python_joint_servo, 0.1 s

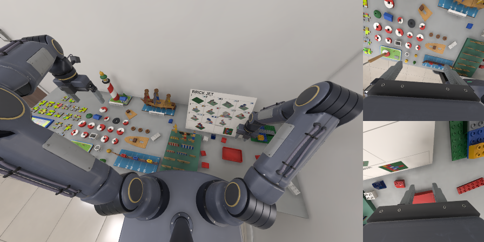R joints 16 40 -13 104 -21 29 9, 424 -366 80, 0 0 -100, -29 -96 0, 46. L joints 10 12 -16 77 -15 83 -24, 416 454 398, 0 0 -100, 0 -100 0, 110. Torso joints 563. Base. Camera 44 4 806, 56 3 -83, 6 -100 0
right.servo_j([0.277, 0.705, -0.222, 1.814, -0.360, 0.506, 0.157])
right.gripper.move(0.046)
left.servo_j([0.172, 0.217, -0.277, 1.337, -0.260, 1.447, -0.425])
left.gripper.move(0.110)
torso.move(0.563)
base.move(0.000, 0.000, 0.000)

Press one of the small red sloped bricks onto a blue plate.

right.servo_j([0.120, 0.753, -0.258, 1.851, -0.356, 0.470, 0.335])
